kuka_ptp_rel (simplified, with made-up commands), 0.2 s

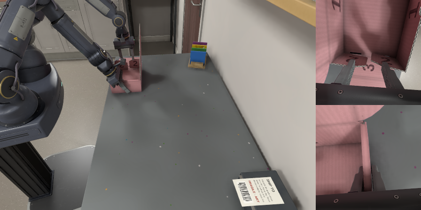R joints -62 76 -36 102 -35 8 96, 477 25 18, 48 -12 -87, -25 -97 0, 13. L joints 5 46 0 90 -29 42 -88, 527 244 78, 5 -1 -100, -97 24 -5, 54. Torso joints 576. Base. Camera 397 -809 629, 21 72 -66, 95 -30 -3

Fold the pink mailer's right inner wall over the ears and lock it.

L: PTP_REL {A1 -0.16, A2 -1.38, A3 0.43, A4 -0.15, A5 0.33, A6 1.49, A7 -0.41}
L: GRIP(20.2)
